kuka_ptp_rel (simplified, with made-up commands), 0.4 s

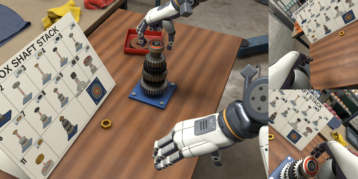R joints 88 48 -73 93 -120 83 -128, 650 -262 938, 0 0 -100, 99 -15 0, 65, tips 15 7 124, 24 86 126, 6 86 125, -10 40 63, -22 40 58. L joints 75 36 -58 115 52 -102 64, 543 121 929, 0 0 -100, -100 0 0, 96, tips 15 12 123, 21 -106 124, 4 -106 125, -13 -107 122, -28 -104 102. Torso joints 547. Base. Camera 600 469 1435, 11 -72 -69, -99 -16 0

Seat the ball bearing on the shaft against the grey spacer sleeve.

R: PTP_REL {A1 1.03, A2 -0.38, A3 0.34, A4 -0.38, A5 0.63, A6 1.03, A7 -0.37}
R: SET_ring({ring_x 0.0, ring_y -0.1, ring_z 2.2})
L: PTP_REL {A1 -0.02, A2 0.04, A3 0.02, A4 0.05, A5 0.01, A6 0.01, A7 0.00}
